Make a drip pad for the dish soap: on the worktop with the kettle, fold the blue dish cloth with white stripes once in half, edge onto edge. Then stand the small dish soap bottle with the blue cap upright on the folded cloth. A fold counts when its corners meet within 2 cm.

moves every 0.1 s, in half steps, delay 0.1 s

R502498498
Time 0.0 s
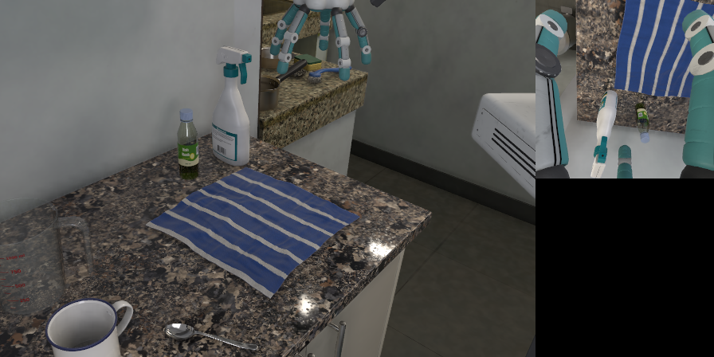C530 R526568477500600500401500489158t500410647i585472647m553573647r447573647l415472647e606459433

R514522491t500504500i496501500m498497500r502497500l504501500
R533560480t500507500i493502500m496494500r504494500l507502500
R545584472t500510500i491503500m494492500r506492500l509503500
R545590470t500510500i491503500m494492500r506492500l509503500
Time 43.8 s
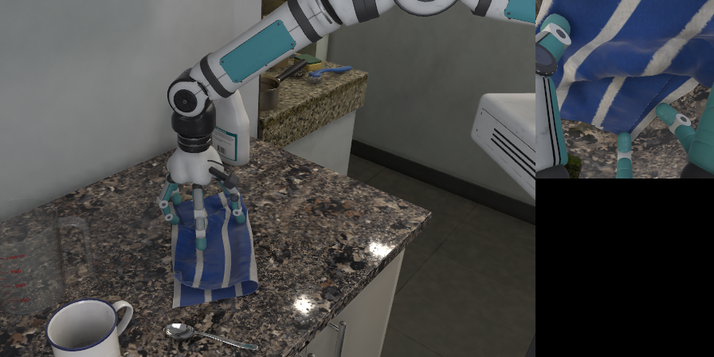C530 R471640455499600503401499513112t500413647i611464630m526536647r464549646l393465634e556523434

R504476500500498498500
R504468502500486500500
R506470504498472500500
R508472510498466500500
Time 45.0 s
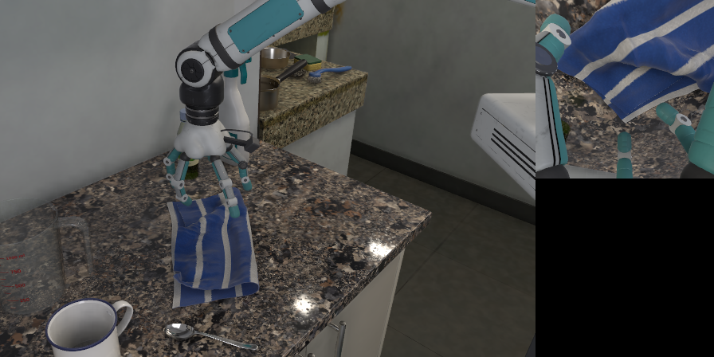C530 R474630460500600500404500473112t500414647i611464630m527537647r464549646l393465634e559514437

Rt500513501m510514501r507491502l516505510
Rt500514501m510514500r507492502l516505510
Rt500514499m507510499r506492501l515505508
Rt500511499m504506499r507490500l511504505
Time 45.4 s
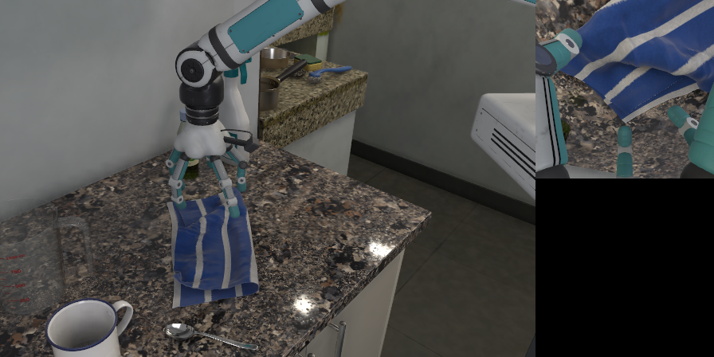C530 R474630460500600500404500473103t500433647i611464630m538552647r473538648l411471644e559514437

Rr507490500l508503503
Rr507490499l506502501
Rr507490499l505502501
Rl505502501
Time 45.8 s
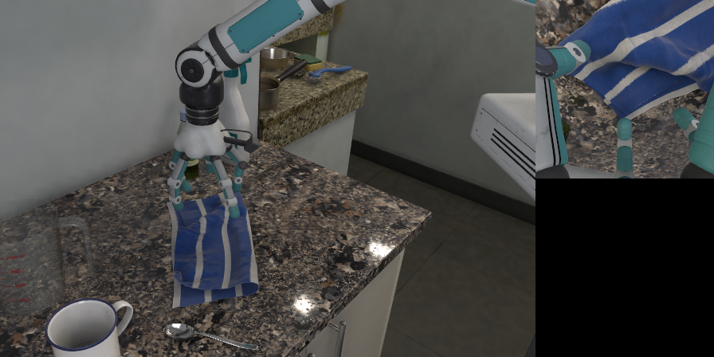C530 R474630460500600500404500473093t500437647i611464630m539554647r480527648l419474647e559514437

Rr503496499l506502500
hold
Rl505501500
Rl506502500
R502500500
R504512502502504500500
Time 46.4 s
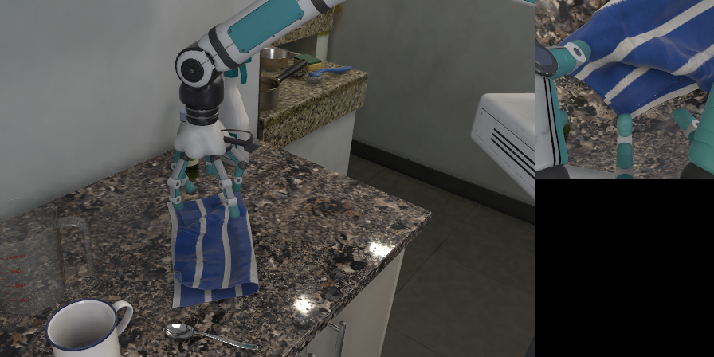C530 R474630460500600500404500473090t500437647i611464630m539554647r483523647l429477647e559515437

R506524506502506502500
R502530504502506502500
R496528500500506500500
R492524496500504500500
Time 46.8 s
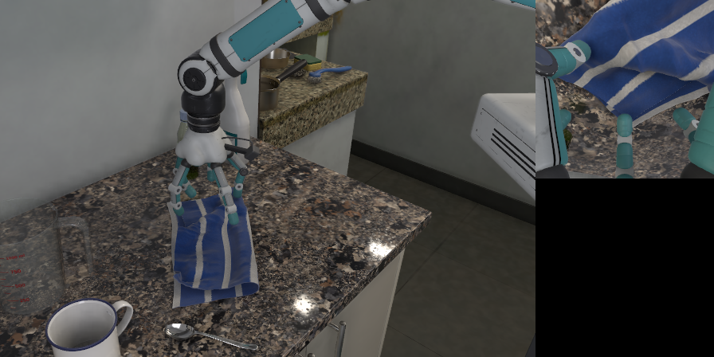C530 R474636461500600501403500477090t500437647i611464630m539554647r483523647l430477647e558519437

R490518497
R494514496
R498512498
R500506498
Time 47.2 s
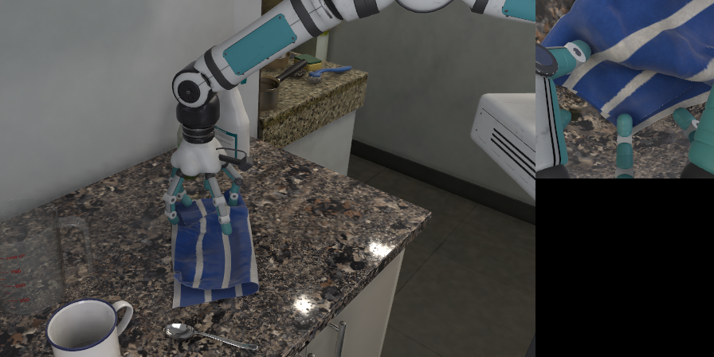C530 R472641460500600501402500478090t500437647i611464630m539554647r483523647l430477647e557524437

hold
hold
Rr494509500
hold
Rr494509500
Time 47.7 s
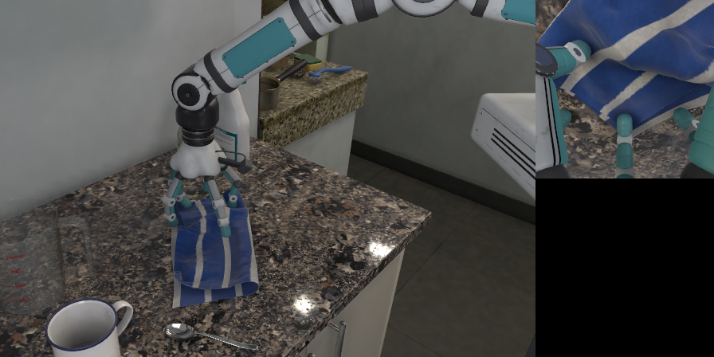C530 R471641460499600501402500478092t500437647i611464630m539554647r481526646l430477647e557524437

R504500500r495507501
hold
hold
hold
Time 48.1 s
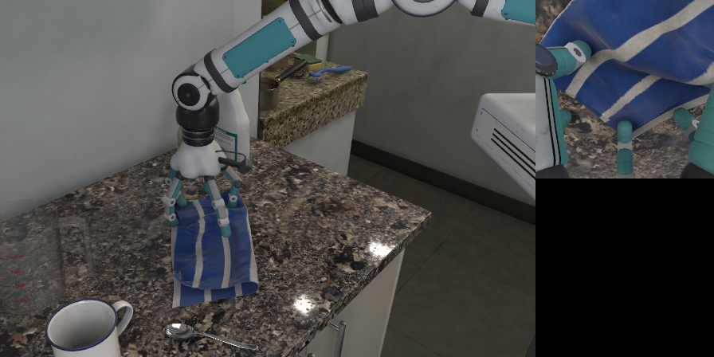C530 R472641460499600501402499478097t500437647i611464630m539554647r476532646l430477647e557524437

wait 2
Ri491503507
Ri486505510
Ri486504510
Ri488504508
Ri489503507
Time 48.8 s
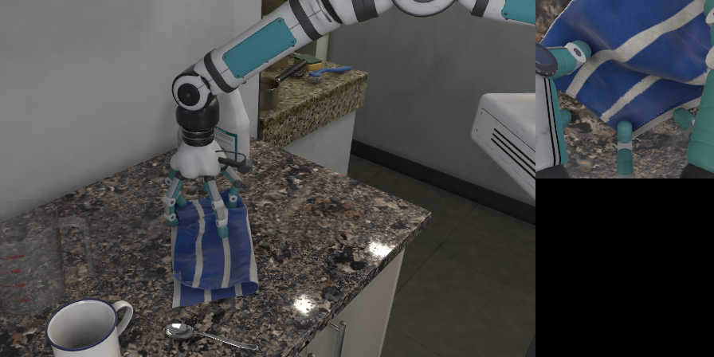C530 R472641460499600501402499478097t500437647i596469640m539554647r476533646l430477647e557524437

Ri489504506
hold
hold
hold
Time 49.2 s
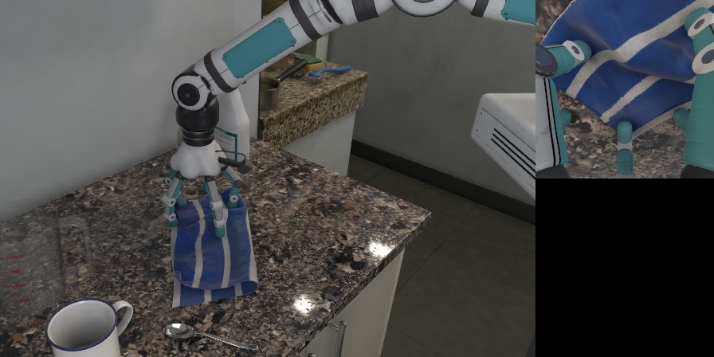C530 R472641460499600501402500478098t500437647i586472646m539554647r476533646l430477647e557524437

hold
R504498498504500498500
R502496498
R502498498504500498500
R504498500
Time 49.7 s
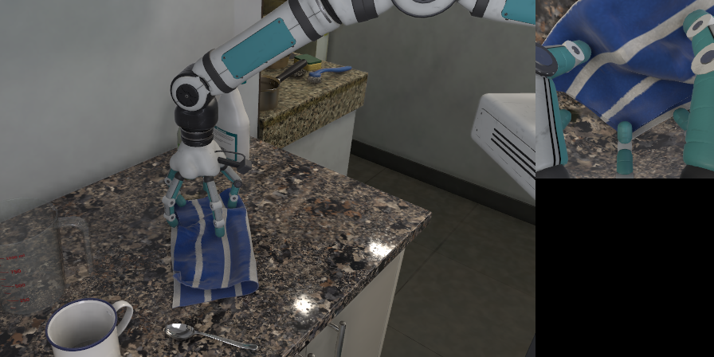C530 R471640460500600502402501478099t500437647i586472646m539554647r475534647l430477647e556525436

hold
hold
Rt500508500r492510500
Rt500510500r492511500
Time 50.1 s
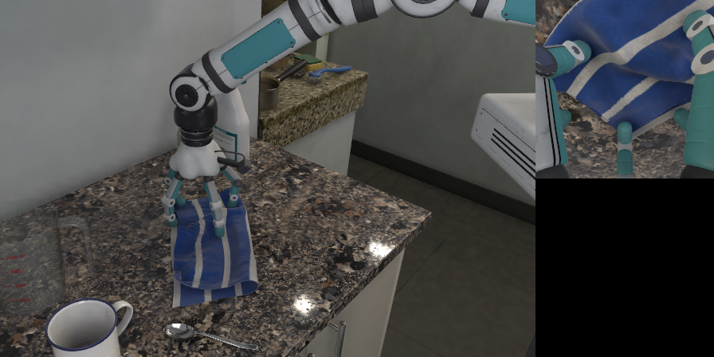C530 R472640460501600503402501478100t500437647i586472646m540555647r475535647l430477647e556525436

Rr493510500
hold
hold
hold
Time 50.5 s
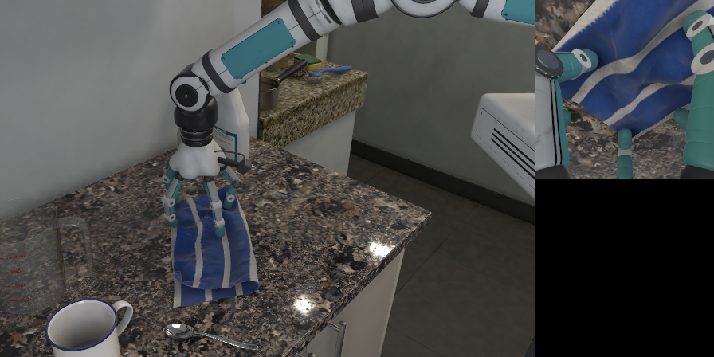C530 R472640460501600503402501479102t500447647i586472646m540555647r467545647l430477647e556525436

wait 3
R502486500t500502500i496501501m498497500r502497500l503501500
R502474498t500505500i492502500m496494500r504494500l506502500
R504464496500500500500t500508500i490503500m494492500r506492500l509503500
R506460494498498500500t500510500i490503500m494491500r507491500l510503500
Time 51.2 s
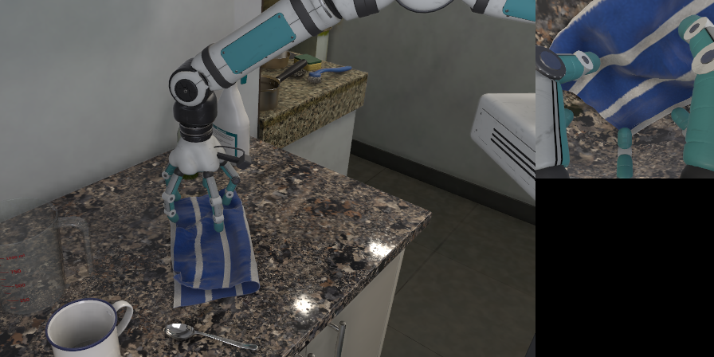C530 R472636460501600503402502479091t500451647i578475647m536550647r471541647l435479647e557521436

R505454486496498502500t500511500i490503500m493491500r507491500l511503500
R507450474494496502500t500505500i490503500m493491500r503495500l511503500
R506454454496486500500t500504500i490504500m493490500r503495500l511504500
R507464434500474500500i489504500m493490500l511504500
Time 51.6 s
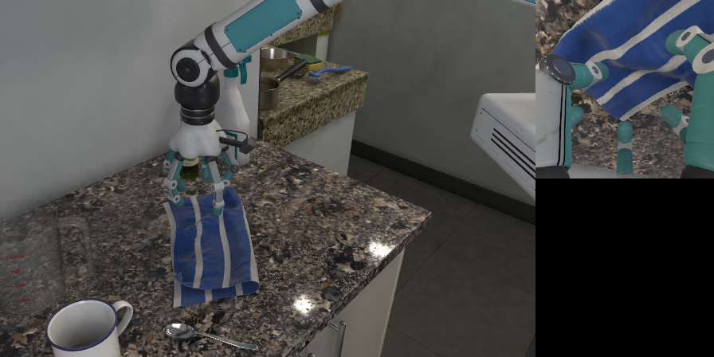C530 R472627455500600500404500473069t500461647i566479647m528539647r476533647l448483647e559512434

R506474416500470500500i489504500m494491500l511504500
R507480408500470500500i489503500m497496500l511503500
R509490407500468500500i489503500m498497500l506502500
R511494409500466500500i489503500l505502500
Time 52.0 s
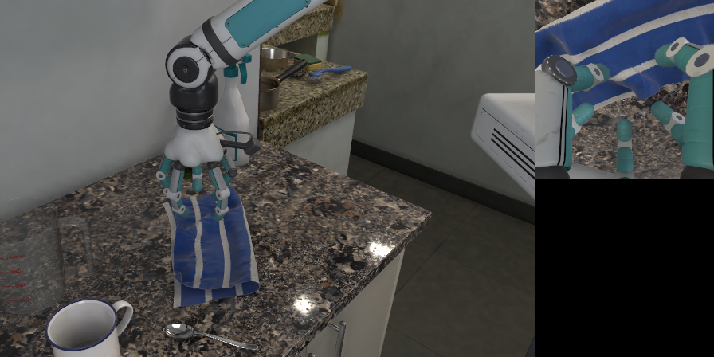C530 R474623433500600500414500449060t500462647i551483647m522531647r478530647l461487647e560505425

R513498409500466500500i489504500l504501500
R513498409500466500500i489504500
R516498411500466498500t500501500i496502500r501499500
R514498419500468500500i493502500r500500499
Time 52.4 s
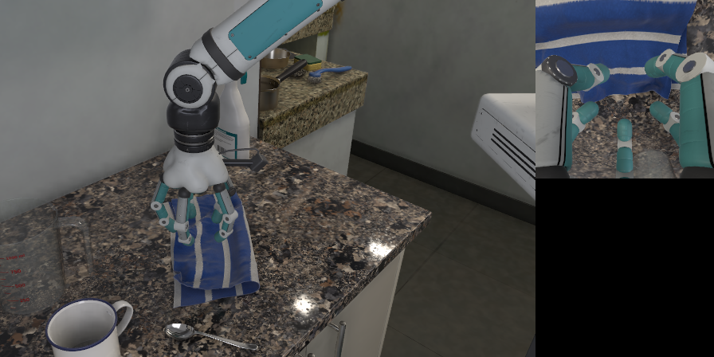C530 R476623414500600501430501429059t500463647i541487647m522530647r478530647l464488647e561501415

R509498449498480500500
hold
Rt500499500
hold
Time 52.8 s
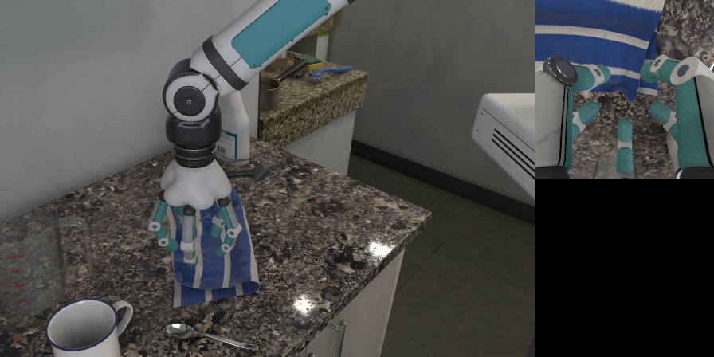C530 R477623409500600500434500425059t500463647i536488647m522530647r478530646l464488647e561501412

hold
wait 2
R502500502
hold
hold
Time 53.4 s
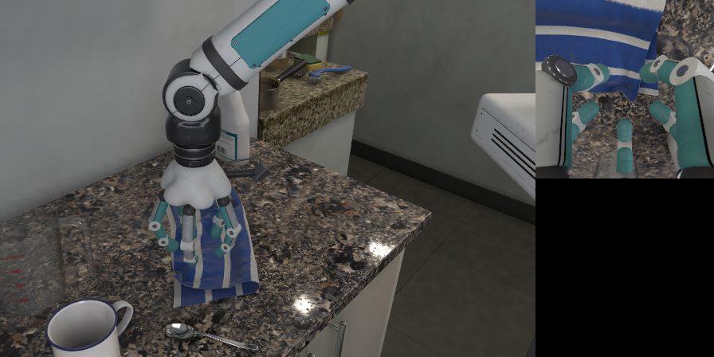C530 R477623410500600500434500425059t500462647i536488647m522530647r478530646l464488647e561501412

hold
R490512493
R475528485
R473538481500498500500
R477540485
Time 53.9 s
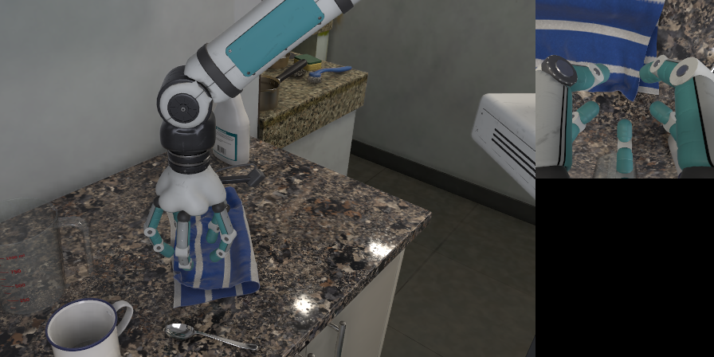C530 R473627408500600500434500425059t500462647i536488647m522530647r478530646l464488647e558508411

R484540491
R490538497
R496534498
R498526500
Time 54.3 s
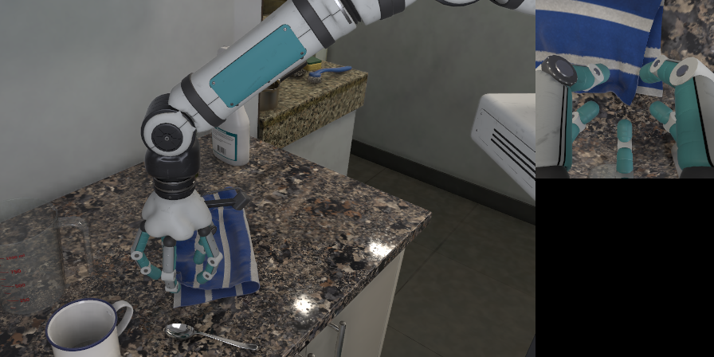C530 R470636406500600500435500424059t500462647i536488647m522530647r478530646l464488647e555518410

R500514500
hold
hold
hold
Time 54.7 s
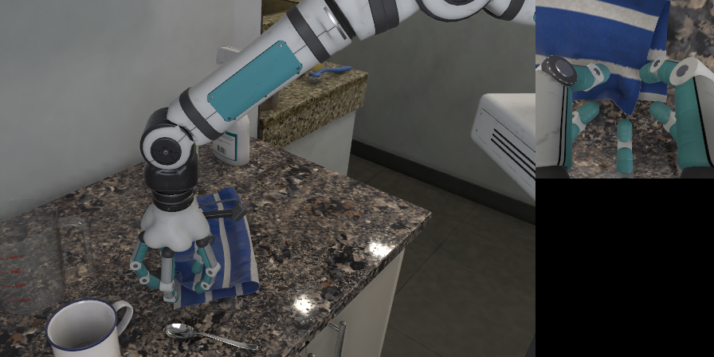C530 R469639406500600500435500424059t500462647i536488647m522530647r478530646l464488647e555519410

R504498504
R506500506
hold
hold
hold
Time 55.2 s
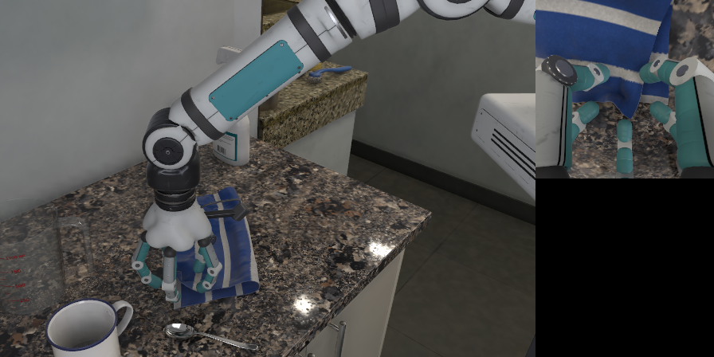C530 R470639406500600500435500424059t500462647i536488647m522530647r478530646l464488647e555519410

hold
Rm496494502l507503502
hold
Rm495494502l507502502
Rm495494501l508502501
Rm494492500l509503500
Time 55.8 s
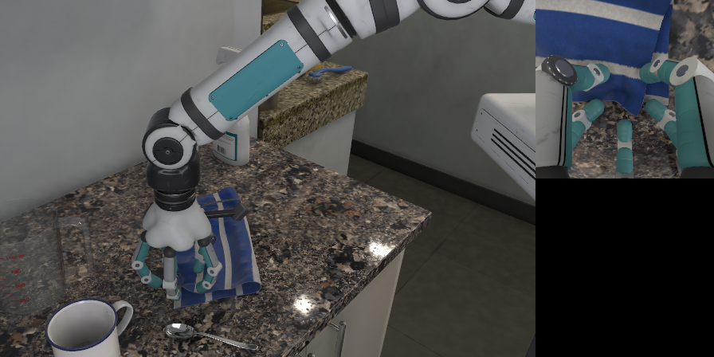C530 R470639406500600500435500424055t500462647i536488647m518525649r478530646l471491649e555519410

Rm494491498l511504498
Rm493490497l512504497
Rm492489496l513504496
Rm493490496l512504496
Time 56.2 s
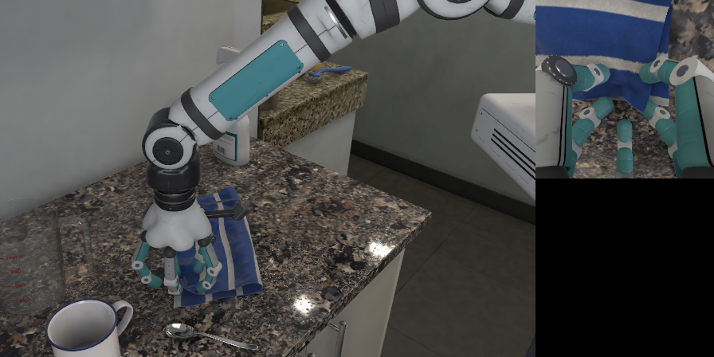C530 R470639406500600500435500424046t500462647i536488647m510514647r478530646l483495648e555519410

Rm493490495l512504495
Rm493490494l512504494
hold
hold
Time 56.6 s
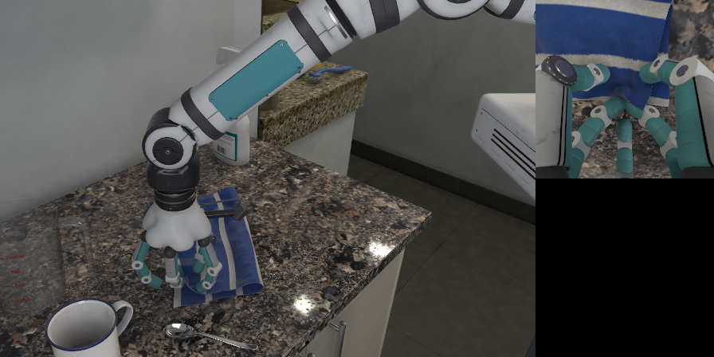C530 R470639406500600500435500424038t500462647i536488647m505504643r478530646l495497644e555519410

Ri491503500
Ri493502502
Ri493502501
Ri493503501
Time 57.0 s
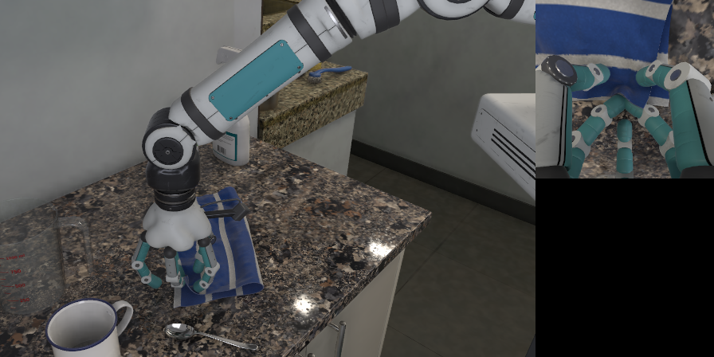C530 R470639406500600500435500424038t500462647i529490648m505504643r478530646l495497644e555519410

Ri493503501
Ri493503501
Ri492503500
Ri490503498
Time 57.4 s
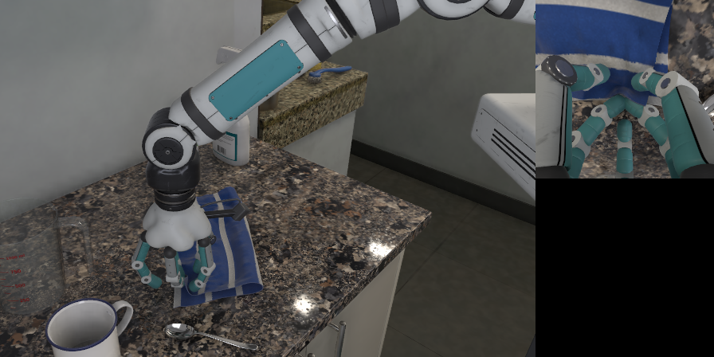C530 R470639406500600500435500424038t500462647i522493650m505504643r478530646l495497644e555519410

Ri488503496
Ri488504496
Ri488504495
Ri487504495
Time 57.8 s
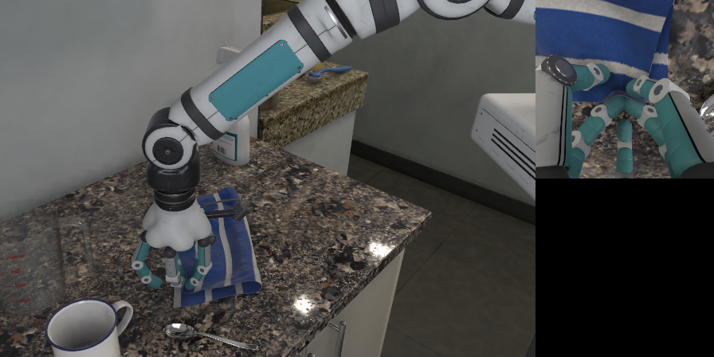C530 R470639406500600500435500424038t500462647i514496648m503505643r478530646l494497644e555519410

Ri488503495
R504496500i489503495
R506486498
R508476494
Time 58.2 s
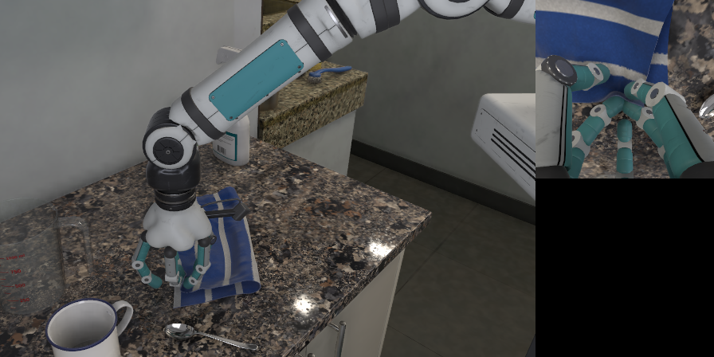C530 R470637406500600500435500424038t500462647i512496648m501505643r478530646l494496644e555518410

R511476487
R513484483i491503495
R511496483
R507508486
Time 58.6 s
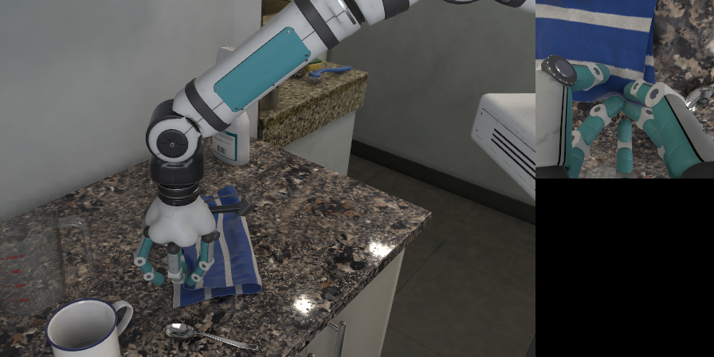C530 R472635403500600500435500424038t500462647i512496648m501505643r478530646l494496644e556514409

R503516490
R500516496
R500510500
R500502500
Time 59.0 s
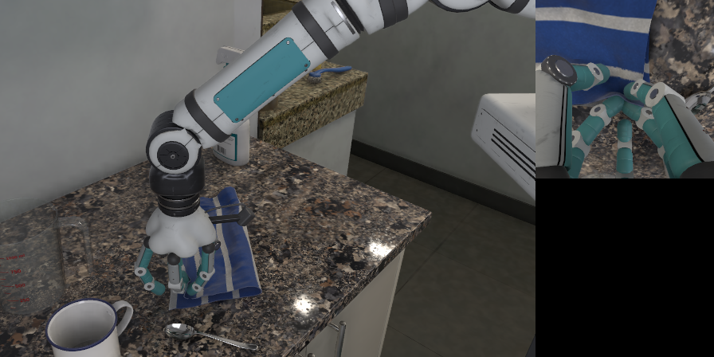C530 R472639402500600500435500424038t500462647i512496648m501505643r478530646l494496644e555516408

R502498500
hold
hold
Rt500511500i506498498m510508503r506491501l491499501
Ri518494497m520521504l480496502
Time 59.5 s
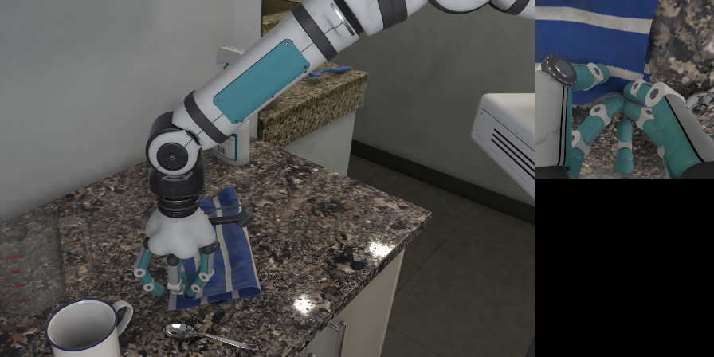C530 R472638401500600500435500424036t500465647i513496648m501506643r479529646l493496644e555517408

R502498500500498502500i520493497m522524504
R500500500498498506500i513496499m512515502
R496500498499500510500i502499502m501502501
R490500497497502516500i497501502m496496501
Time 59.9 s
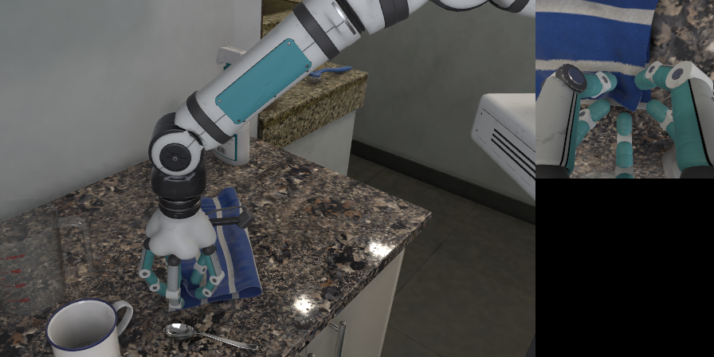C530 R471639401496600499435497424042t500473647i529491646m520526647r484522647l475492646e556515408

R488500493495500518500m496496500
R486498493495500518500
R484496491497500518500
R483494489497500518500
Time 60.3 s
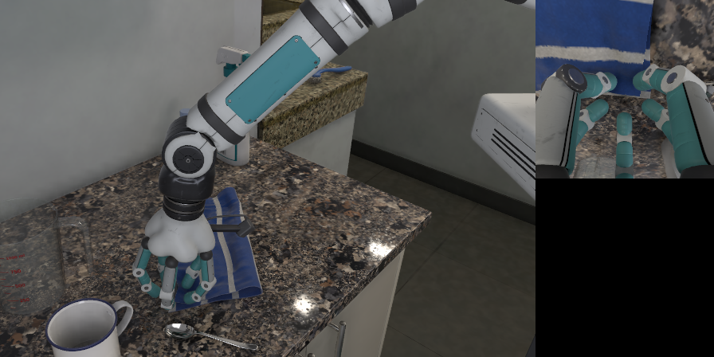C530 R467639399483598496436486424038t500473647i526492647m516522647r484522647l474492646e557512408

R485496489495500518500
R490496493497500512500
R494494496498500506500
R498484498
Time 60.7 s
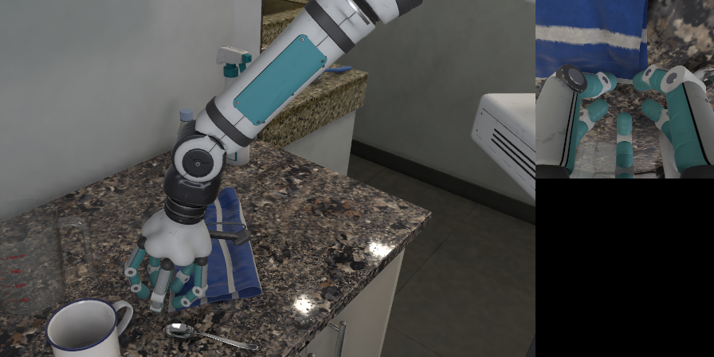C530 R464638397474596494438479425038t500473647i526492647m516522647r484522647l474492646e557510407

R504474498500500496500
R514460495503500484500
R526452495507500474500
R532452492508500468500
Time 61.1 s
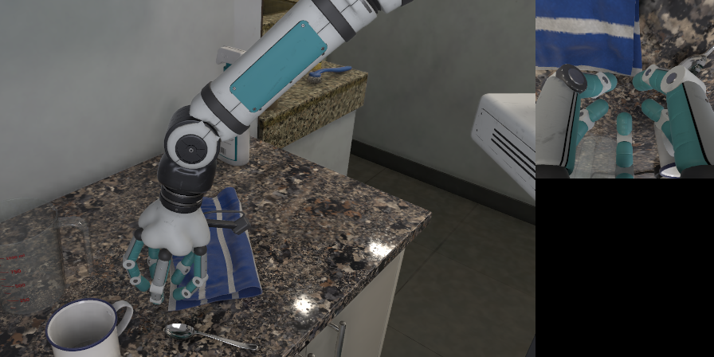C530 R467631396484599496436487424038t500473647i526492647m516522647r484522647l474492646e558507407

R532458490508500468500
R522476493505500478500
R510490497
R504498502
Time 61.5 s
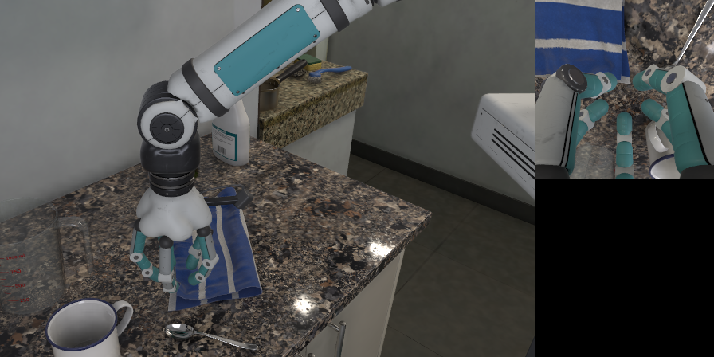C530 R471625395500600500435500424038t500473647i526492647m516522647r484521647l474492646e558509405

hold
R502500506t500499500i501500500m501501500r500501500l499499500
R500508530500494496500t500495500i504499500m503503500r497504500l495498500
R495518554502490492500t500492500i508497500m505506500r495507500l492497500
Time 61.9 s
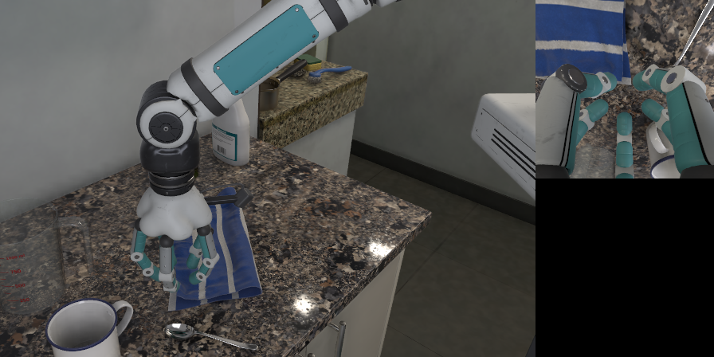C530 R471627399502600500437502422043t500470647i528491647m518524647r483524647l472491646e558510406

R493534560501488488500t500491500i509497500m505507500r495508500l491497500
R495544550499488488500
R498544532499492490500
R499536518502496494500
